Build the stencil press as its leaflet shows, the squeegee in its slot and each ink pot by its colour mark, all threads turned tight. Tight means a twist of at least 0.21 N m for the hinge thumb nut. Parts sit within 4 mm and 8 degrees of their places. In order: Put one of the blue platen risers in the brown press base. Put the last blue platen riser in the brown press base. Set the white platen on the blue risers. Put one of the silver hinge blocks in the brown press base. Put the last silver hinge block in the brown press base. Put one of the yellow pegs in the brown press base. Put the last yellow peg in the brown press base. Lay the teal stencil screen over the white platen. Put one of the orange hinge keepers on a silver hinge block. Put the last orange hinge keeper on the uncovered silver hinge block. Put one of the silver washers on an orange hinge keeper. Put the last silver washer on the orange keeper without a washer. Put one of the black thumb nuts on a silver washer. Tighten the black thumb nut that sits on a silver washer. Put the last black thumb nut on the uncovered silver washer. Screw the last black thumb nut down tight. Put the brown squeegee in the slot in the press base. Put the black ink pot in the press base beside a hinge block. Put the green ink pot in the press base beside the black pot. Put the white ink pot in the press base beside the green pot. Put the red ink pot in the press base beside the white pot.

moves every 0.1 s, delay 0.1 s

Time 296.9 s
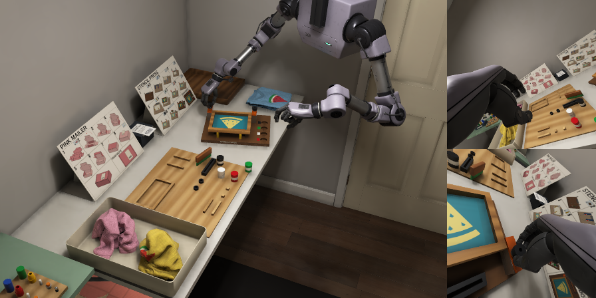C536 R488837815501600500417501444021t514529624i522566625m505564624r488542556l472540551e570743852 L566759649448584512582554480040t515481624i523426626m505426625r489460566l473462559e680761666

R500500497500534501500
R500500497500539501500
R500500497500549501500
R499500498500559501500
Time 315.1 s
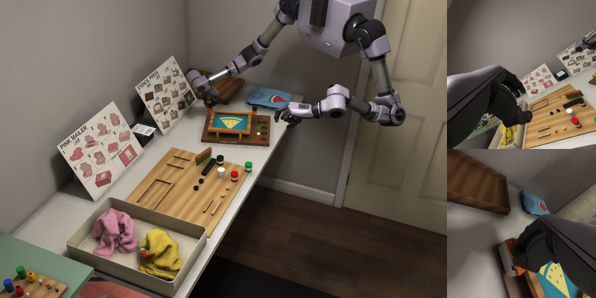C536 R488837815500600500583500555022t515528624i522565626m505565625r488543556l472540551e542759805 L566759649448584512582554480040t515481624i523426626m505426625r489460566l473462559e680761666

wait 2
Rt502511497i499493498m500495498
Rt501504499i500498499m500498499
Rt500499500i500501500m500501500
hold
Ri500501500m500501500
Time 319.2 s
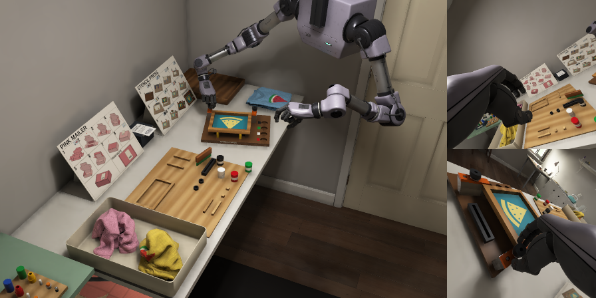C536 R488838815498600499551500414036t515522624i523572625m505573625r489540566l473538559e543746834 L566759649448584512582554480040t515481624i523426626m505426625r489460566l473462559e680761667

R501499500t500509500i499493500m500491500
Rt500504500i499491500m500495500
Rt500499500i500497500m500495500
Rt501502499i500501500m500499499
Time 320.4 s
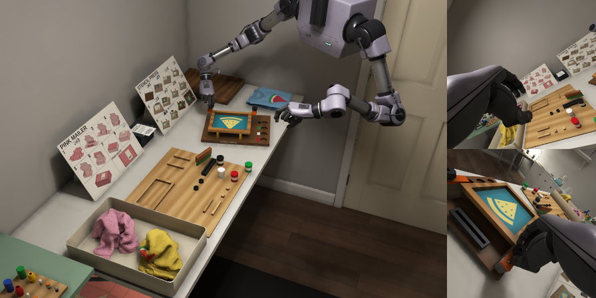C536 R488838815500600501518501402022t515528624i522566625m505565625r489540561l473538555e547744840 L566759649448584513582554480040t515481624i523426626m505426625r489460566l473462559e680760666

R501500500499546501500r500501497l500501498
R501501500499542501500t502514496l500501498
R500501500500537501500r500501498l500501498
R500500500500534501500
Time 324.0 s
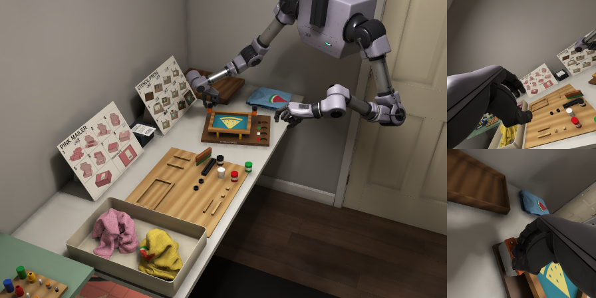C536 R488838815500600500583500555035t514522624i523572625m505572626r488541558l473539553e542759804 L566759649448584512582554480040t515481624i523426626m505426625r489460566l473462559e680761666

R500500500500489500500r500499506l500499505
R500500500500466500500
R501501499500447500500r500500503l500499503
R502501499500439500500
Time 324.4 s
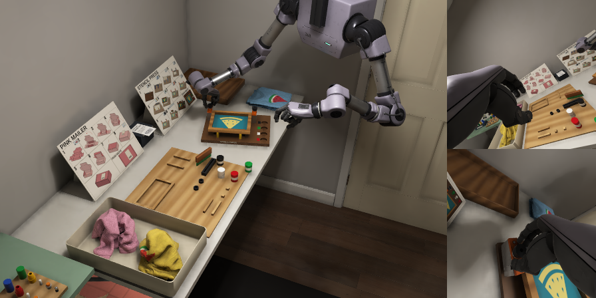C536 R488838815500600500563500578036t515521624i523573625m505573626r489540565l473538558e546761805 L566759649448584512582554480040t515481624i523426626m505426625r489460566l473462559e680761666

R501500500501438501500l500500501
R500500500501438501500
R501500500500438501500
R501500500500437500500
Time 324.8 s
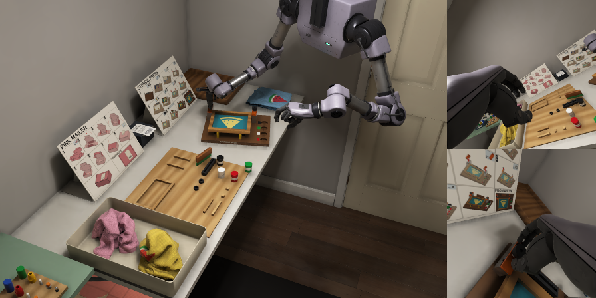C536 R488838815500600500492500600036t515521624i523573625m505573626r489540566l473538559e565766813 L566759649448584512582554480040t515481624i523426626m505426625r489460566l473462559e680760666

R501500500500438501500
R500500500499438501500
R501500500499438500500
R501500500499438500500
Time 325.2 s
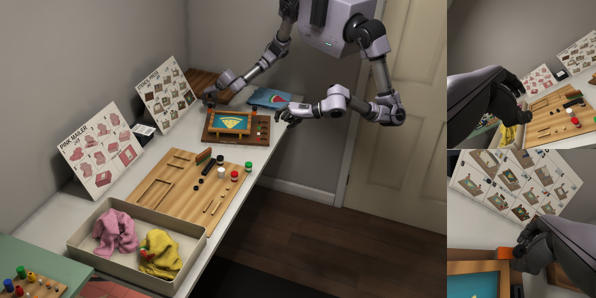C536 R488838815501600501417500556036t515521624i523573625m505573626r489540566l473538560e579761831 L566759649448584513582554480040t515481624i523426626m505426625r489460566l473462559e680760666

R501499500499442501500
R500498501498455501500
R500499501498464500500
R499500501499468500500
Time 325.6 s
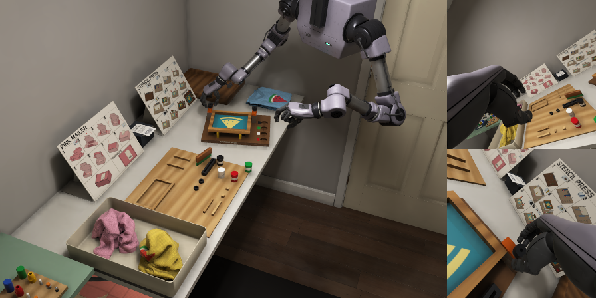C536 R488838815500600501403500476036t515521624i523573625m505573626r489540566l473538560e578750846 L566759649448584512582554480040t515481624i523426626m505426625r489460566l473462559e680760666

R500500501500468500500
R500499501500468500500
R500499501500469499500
R500499500500470499500
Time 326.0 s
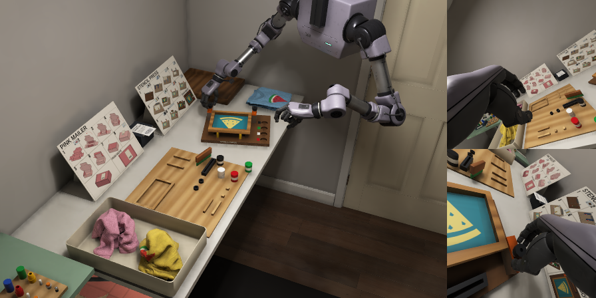C536 R489838815499600500423500436036t515521624i523573625m505573626r489540566l473538560e570743852 L566759649448584512582554480040t515481624i523426626m505426625r489460566l473462559e680761666

R500499500500467499500
R500499500500463499500
R499498499499460499500
R499498498498468499500t500503500i500497500m500495499
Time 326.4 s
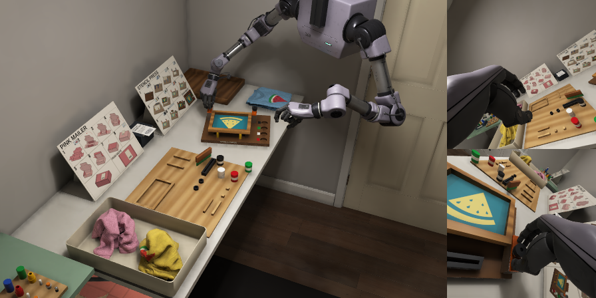C536 R488838815499600501462501407036t515521624i523573625m505573626r489540566l473538560e558738852 L566759649448584512582554480040t515481624i523426626m505426625r489460566l473462559e680761666

R500499499499483499500t500507500i499494500m500492499
Rt500510500i499491500m500489500
Ri499490500m500490500
Rt500498500i500495500m500501500
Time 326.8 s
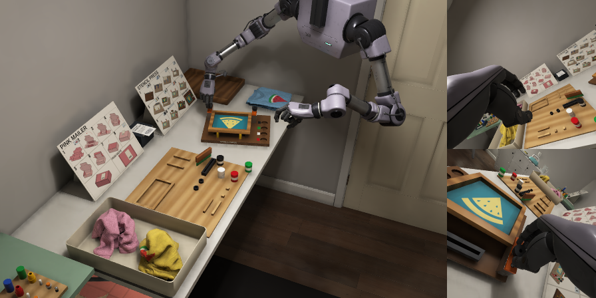C536 R488838815500600500483500401024t515526625i522565625m505565626r489540566l473538560e553740848 L566759649448584512582554480040t515481624i523426626m505426625r489460566l473462559e680761666

Rt501509498i500498499m500496498
Rt503525492i499492497m500489495r500501498l500500498
Rt504537485i499485494m500482492r500500497
Rt503529489i499487496m500485494r500500497l500500497
Rt503529489i499487495m500484493r500500497
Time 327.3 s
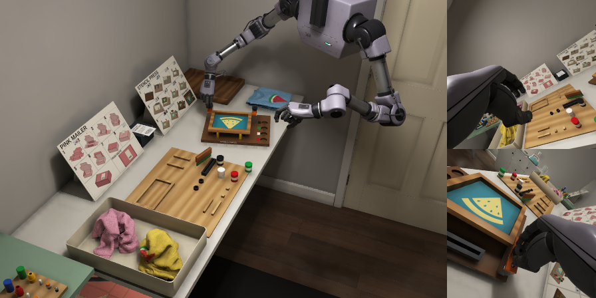C536 R488838815500600500483500401021t515528624i522564625m505564625r489540564l473538558e553740848 L566759649448584512582554480040t515481624i523426626m505426625r489460566l473462559e680761666

Rr500500497l500500498
Ri499486495r500500497l500500498
Rt503531488r500501497l500500498
Rm500483493r500501497l500500498
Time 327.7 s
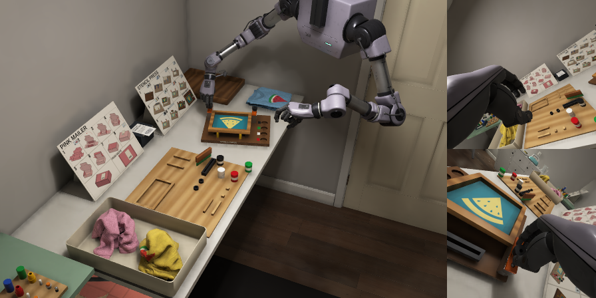C536 R489838815500600500483500401020t515528624i522563625m505564625r489540560l473538555e553740848 L566759649448584512582554480040t515481624i523426626m505426625r489460566l473462559e680761666

Rl500501498
Rr500501498l500501498
R499501500t504532487i499486495l500501498
hold
Rt504535485i499484494m500482491r500501499l500501499
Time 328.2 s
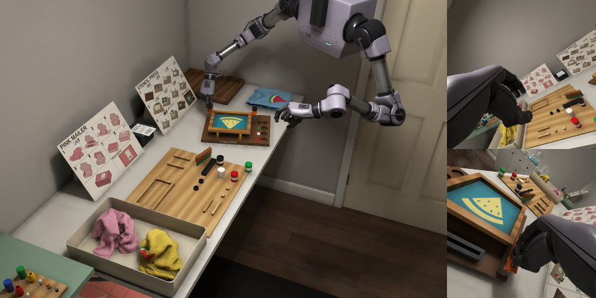C536 R489838815500600500483500401020t515528624i522563625m505564625r488542557l473539552e553740848 L566759649448584512582554480040t515481624i523426626m505426625r489460566l473462559e680761666

Rt505538482i499482493m500480490
R500501499500503500500t505539482m500479490l500501499
R499501499500519500500
R499501500501535500500
R500501500501540500500
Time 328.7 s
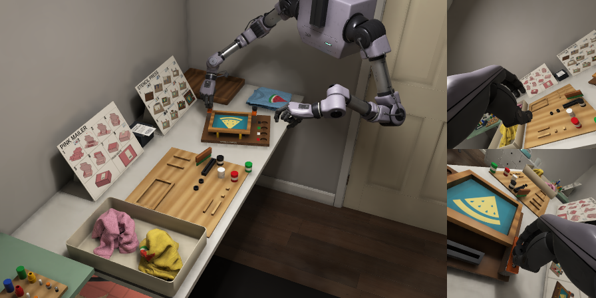C536 R488838815500600500473500404020t515529624i522563625m505564625r488543556l472540551e555739849 L566759649448584512582554480040t515481624i523426626m505426625r489460566l473462559e680761666

R500501500500536501500
R500501500499533501500
R500501500500532501500
R499501500500532501500
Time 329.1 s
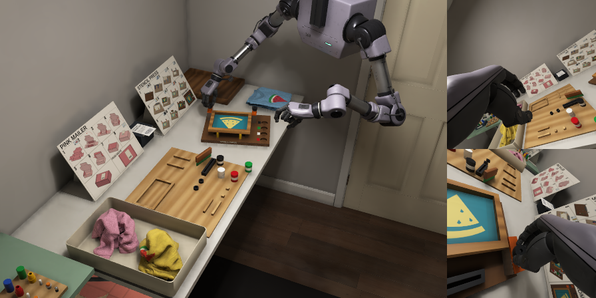C536 R488838815501600500425501433020t515529624i522563625m505564625r488543556l472540551e565740853 L566759649448584512582554480040t515481624i523426626m505426625r489460566l473462559e680760666

R500501500500531501500
R500501500500534501500
R500501500500538501500
R500501500501542501500
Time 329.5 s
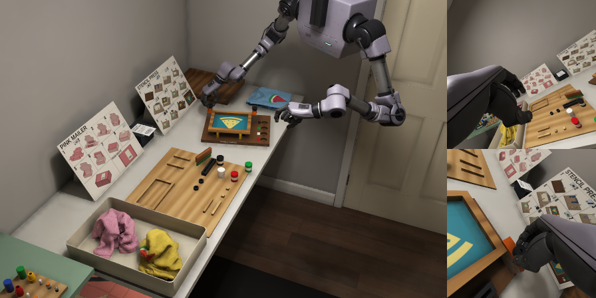C536 R488838815501600500404501474020t514529624i522563625m505564625r488543556l472540551e576748849 L566759649448584512582554480040t515481624i523426626m505426625r489460566l473462559e680761666

R499501500501546500500
R499501500500545500500
R500501500500537501500
R500501500501527501500
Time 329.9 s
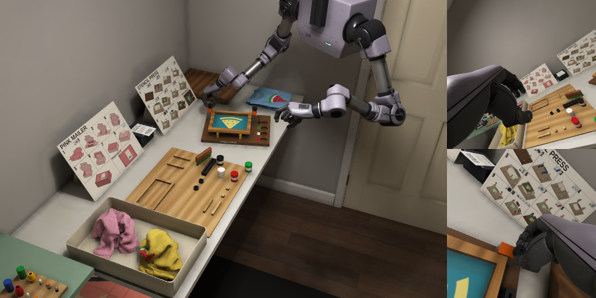C536 R488838815501600499404501528020t513529624i522563625m505564625r488543556l472540551e580756839 L566759649448584512582554480040t515481624i523426626m505426625r489460566l473462559e680761667

R501501501501521500500
R501501501500519500500
R501501501500520499500
R501501501500520499500t511539482m500477489
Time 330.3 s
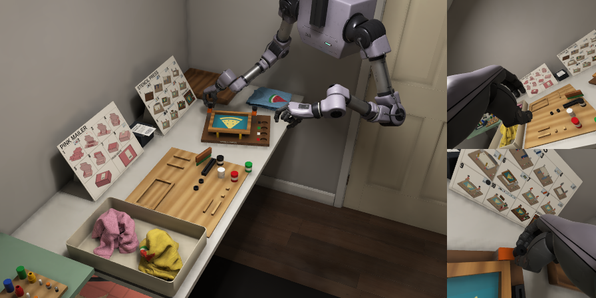C536 R488838815499600500420500560020t510529624i522562624m505565626r488543556l472540551e579761831 L566759649448584512582554480040t515481624i523426626m505426625r489460566l473462559e680761666

R501501501501520499500
R501501501501520500500
R501501500500520500500
R502501501500518500500
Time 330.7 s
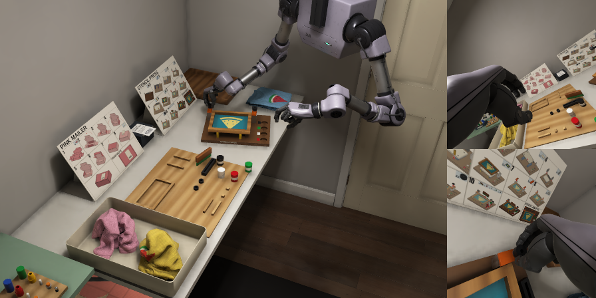C536 R487838815499600500440499580020t510529624i522562624m505565626r488543556l472540551e576764825 L566759649448584512582554480040t515481624i523426626m505426625r489460566l473462559e680761666

R502501501500514499500t513539482
R502501501500510499500
R502501500500508500500t515539481m500477488
R502501500500507500500
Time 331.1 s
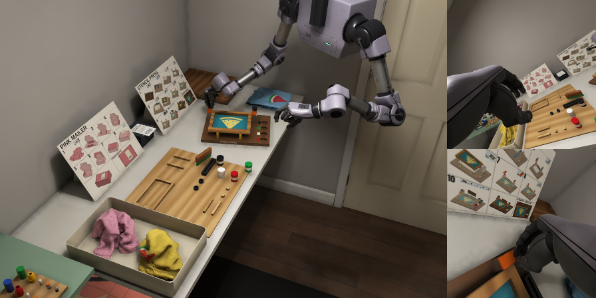C536 R487838815500600500454500589019t509529624i522562624m505565626r488543556l472540551e573765821 L566759649448584512582554480040t515481624i523426626m505426625r489460566l473462559e680761666

R502501500500507499500
R501500500500500500500
Rt515539481
hold
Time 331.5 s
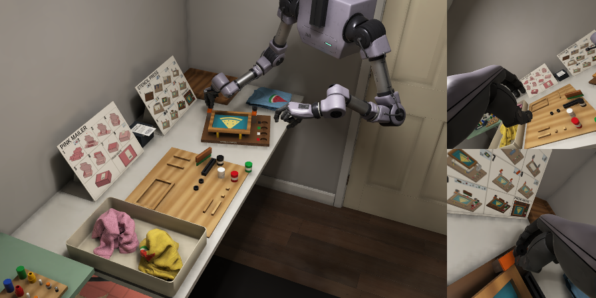C536 R487838815499600500457499590020t511529624i522563624m505565626r488543556l472540551e572766819 L566759649448584512582554480040t515481624i523426626m505426625r489460566l473462559e680761666

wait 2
Rt514538482i499483494m500477489
Rt507519494i499492498m500489496
Rt499500500i500500499m500499500
Rt499500500i500501500m500501500
Rt500499500
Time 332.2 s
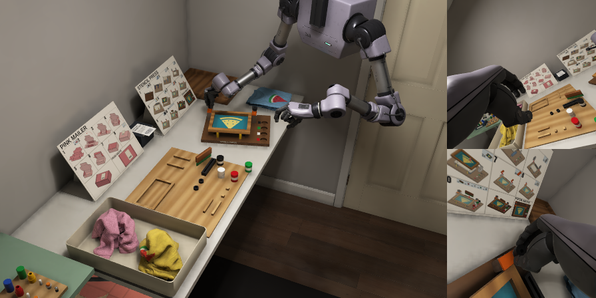C536 R487838815499600500456499590022t512528624i522563625m505566626r488543556l472540551e573766820 L566759649448584512582554480040t515481624i523426626m505426625r489460566l473462559e680761666

Ri500501500
Rt501499500m500501500
Rt501495499i500504499m500505499r500500501l500500501
Rt502492499i501509500m500508499r500499505l500499504
Rt502495500i501509500m500505499
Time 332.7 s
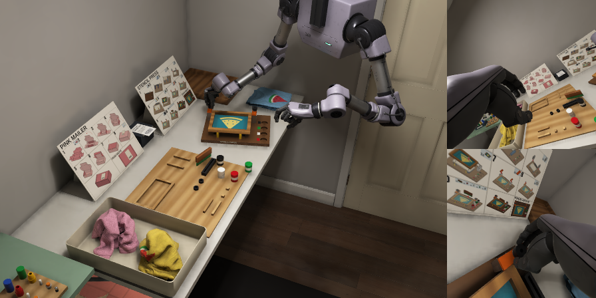C536 R488838815499600500457499590026t512526624i522566625m505568626r488543556l472540551e573766820 L566759649448584512582554480040t515481624i523426626m505426625r489460566l473462559e680761666

Rt502498501i500504501m500501500r500499505l500499505
Rt502501501i500499501r500499505l500499504
Rr500499505l500499504
Rm500499500r500499504l500499503
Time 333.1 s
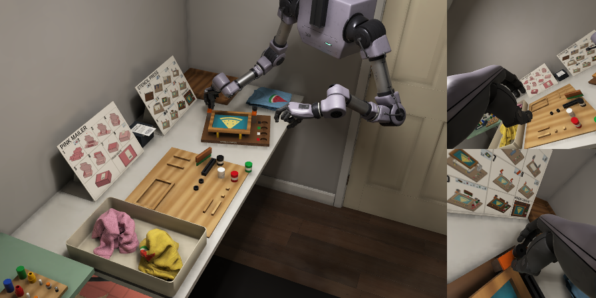C536 R488838815499600500457499590038t514520624i523574625m505573625r489541562l473539557e573766820 L566759649448584512582554480040t515481624i523426626m505426625r489460566l473462559e680761666

hold
hold
R500492500
R500478500500499500500t500501500i500498500
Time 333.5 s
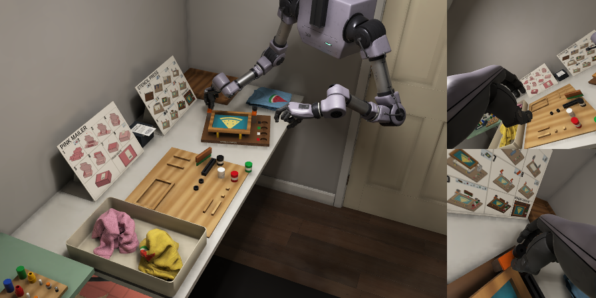C536 R488838815499600500457499590036t515521625i523573626m505572625r489540566l473538559e573766820 L566759649448584512582554480040t515481624i523426626m505426625r489460566l473462559e680761666

R496472487500496500500t500504500i500495500m500496500
R492477466500491500500t500506499i500496499m500498499
R487487444500487499500t501519495i499491497m500491497r500500498l500500498
R485495434500486499500t500501500i500499500m500498500r500499500l500499500
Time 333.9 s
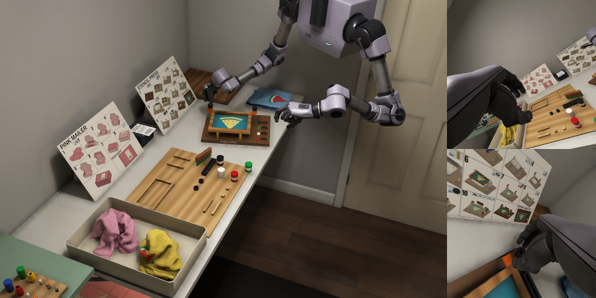C536 R486829809499600500451499587030t515524624i522569625m505570625r489540566l473538559e573766820 L566759649448584512582554480040t515481624i523426626m505426625r489460566l473462559e680761666

R483499431500485500500t501507499i500496500m500496500r500500499l500500499
R483500430500485500500t502515495i499491498m500492498r500500497l500501498
R484500433500485500500t500495501i500502500m500502501r500500501l500500501
R485500437499486500500
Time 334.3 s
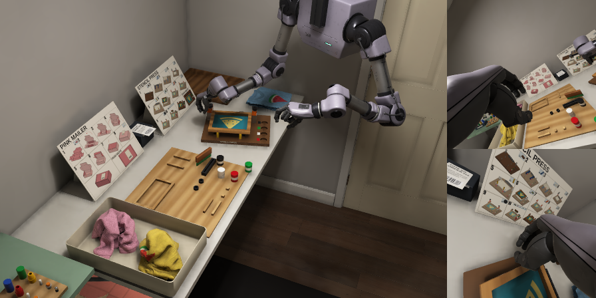C536 R479827778500600501432500574005t517541621i522560623m505561623r489540564l473538557e570771797 L566759649448584512582554480040t515481624i523426626m505426625r489460566l473462559e680761667

R488500447499489500500i501508502r500500502
R491500461500492500500t499494501
R494500476500495501500
R498500491
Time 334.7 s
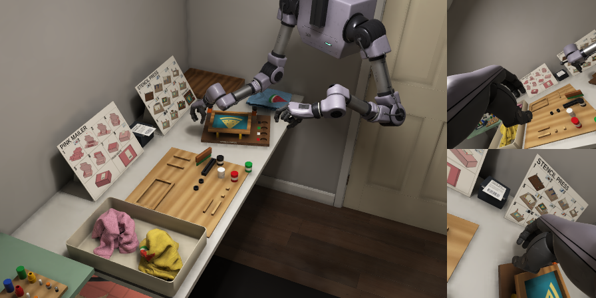C536 R474827757500600501422500563027t515526624i522568625m505568625r489540566l473537560e567770779 L566759649448584512582554480040t515481624i523426626m505426625r489460566l473462559e680761667

R500500499499499500500
hold
R500500500
hold
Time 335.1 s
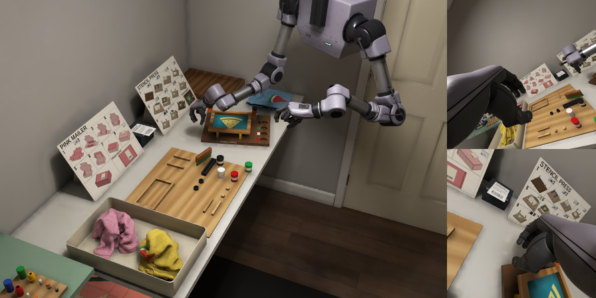C536 R474827756500600500421500562027t515526624i522568625m505568625r489540566l473537560e566770778 L566759649448584512582554480040t515481624i523426626m505426625r489460566l473462559e680761666

B502504500
B507514500
B514529500
B520542500
B524551500
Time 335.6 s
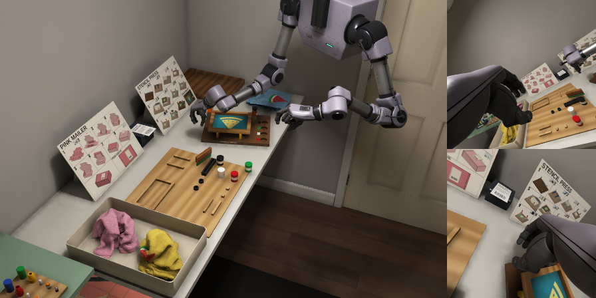C536 R475827753500600500421500562027t515526624i522568625m505568625r489540566l473537560e567770772 L567760646448584512582554480040t515481624i523426626m505426625r489460566l473462559e681761661

B526554500
B526553500
B523546500
B517536500
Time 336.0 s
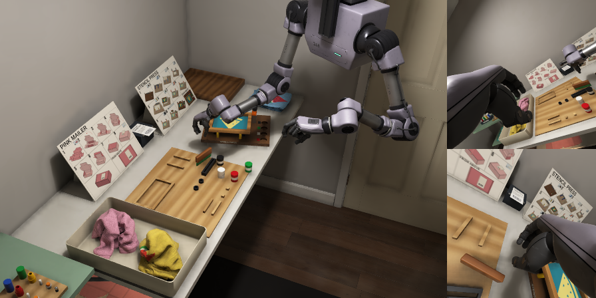C536 R480828726500600500421500562027t515526624i522568625m505568625r489540566l473537560e572770749 L572759619448584512582554480040t515481624i523426626m505426625r489460566l473462559e686761637

B511523500
hold
hold
hold
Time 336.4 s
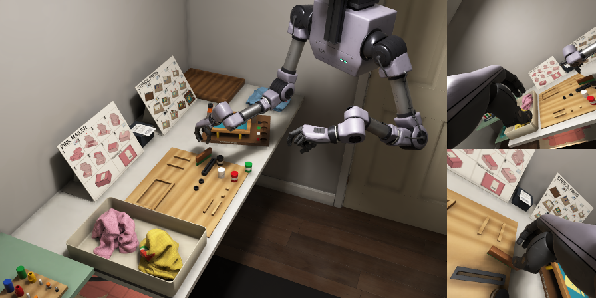C536 R482828715500600500421500562027t515526624i522568625m505568625r489540566l473537560e574770737 L574759607448584512582554480040t515481624i523426626m505426625r489460566l473462559e688760625

hold
hold
hold
R500508500
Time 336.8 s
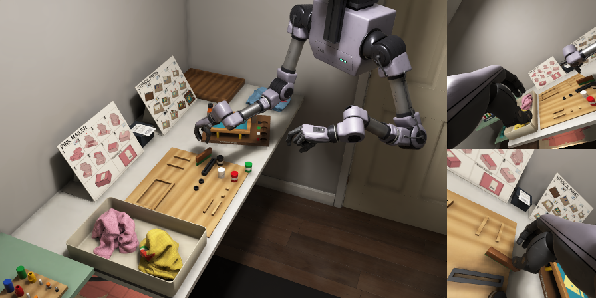C536 R482827716500600500421500562027t515526624i522568625m505568625r489540566l473537560e574770738 L574759609448584512582554480040t515481624i523426626m505426625r489460566l473462559e688761626

R500517500
R501524500
R500526499
R500524499
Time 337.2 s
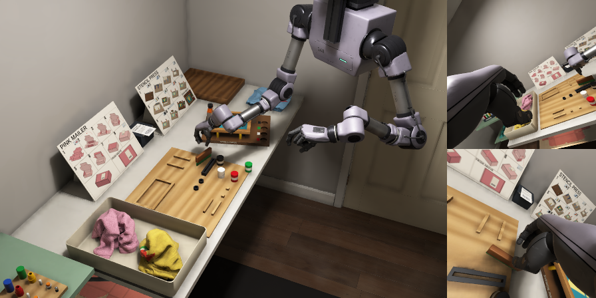C536 R482833716500600500421500562027t515526624i522568625m505568625r489540566l473537560e573769737 L574759609448584512582554480040t515481624i523426626m505426625r489460566l473462559e688761626

R500518500
R501510500
hold
hold
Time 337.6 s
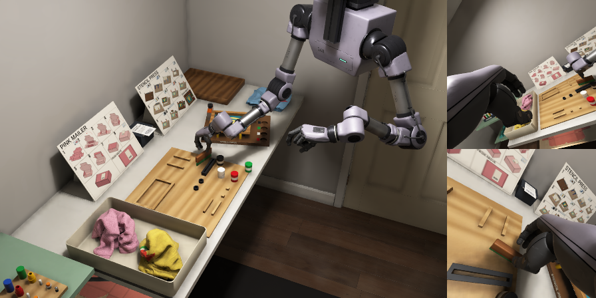C536 R482841716500600500421500562027t515526624i522568625m505568625r489540566l473537560e572769735 L574759609448584512582554480040t515481624i523426626m505426625r489460566l473462559e688761626

hold
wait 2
R500505501500501500500
R500510501
R499513501
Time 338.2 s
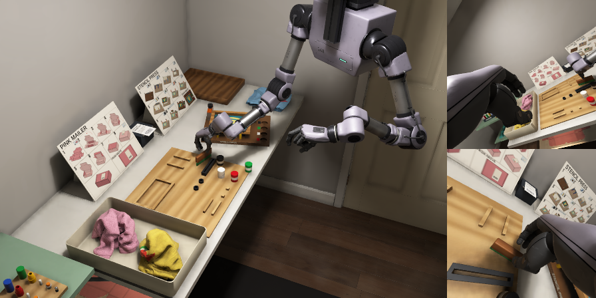C536 R482843716500600500422500562027t515526624i522568625m505568625r489540566l473537560e571769735 L574759608448584512582554480040t515481624i523426626m505426625r489460566l473462559e688761626

R499512500
R500510500
R501508500
hold
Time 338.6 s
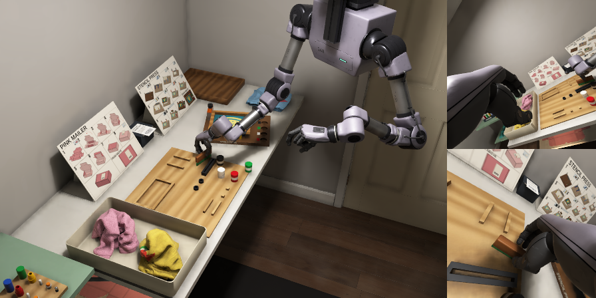C536 R482847716500600500422500562027t515526624i522568625m505568625r489540566l473537560e569768734 L574759608448584512582554480040t515481624i523426626m505426625r489460566l473462559e688761626

hold
hold
Rt500503500i500497500m500497500
Rt500505500i500495500m500495500
Rm500495500
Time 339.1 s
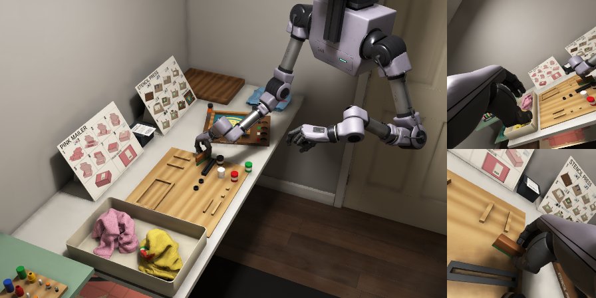C536 R482848716500600500422500562026t515526624i522568625m505568625r489540566l473537560e569768734 L574759608448584512582554480040t515481624i523426626m505426625r489460566l473462559e688761626

Rt500504500i500495500m500495500
Rt500503500i500495500m500495500
Rt500503500i500495500m500495500
Rt500499500i499495500m500497500
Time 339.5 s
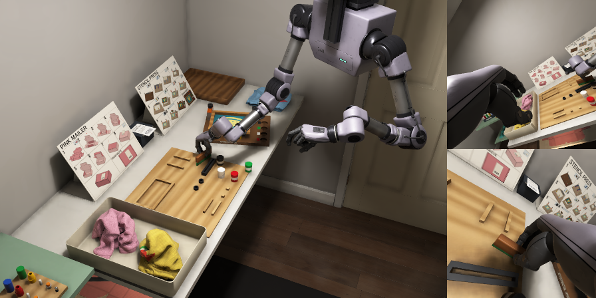C536 R482848716500600500422500562015t515531624i522561625m505561625r489540566l473537560e569768734 L574759608448584512582554480040t515481624i523426626m505426625r489460566l473462559e688761626

Rt500504499i500498499m500498499
Rt501512496i500496498m500496497r500500498l500501498
Rt502520493i499493497m500493496r500500497l500500497
Rt502520493i499491497m500492496r500500497
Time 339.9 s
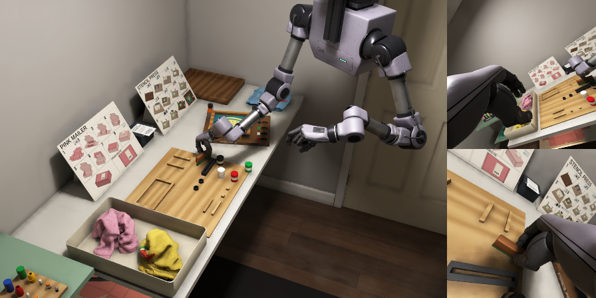C536 R482848716500600500422500562013t515531624i521559625m505559625r489540566l473537560e569768734 L574759608448584512582554480040t515481624i523426626m505426625r489460566l473462559e688761626

Rr500500497l500500498
Ri499490496m500491496r500500497l500500498
Rr500500497l500500498
Rr500500497l500500498
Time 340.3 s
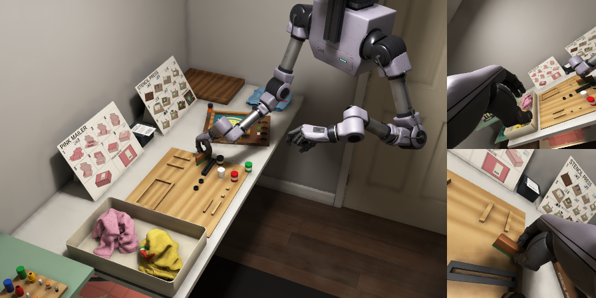C536 R482848716500600500422500562011t515533624i522559625m505559625r489540561l473538556e569768734 L574759608448584512582554480040t515481624i523426626m505426625r489460566l473462559e688761626

R500494500
R500483500500501500500r500501497l500501498
R501469503500504500500
R502456507500509500500
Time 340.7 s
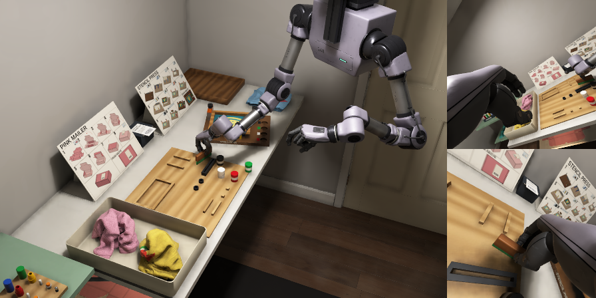C536 R482845716500600500422500563011t515533624i522559625m505559625r489540558l473538554e570768734 L574759608448584512582554480040t515481624i523426626m505426625r489460566l473462559e688761626

R506449519500513500500r500501499l500501498
R513450535501515500500
R519463551501515499500
R523479561500515499500
